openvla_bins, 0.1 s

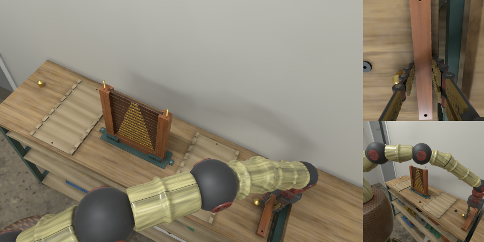R 343 317 1139, -12 54 83, 90 41 -14, 31. Base. Camera 1103, 12 -55 -83

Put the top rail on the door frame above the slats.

128 122 120 128 128 128 0 128 128 128
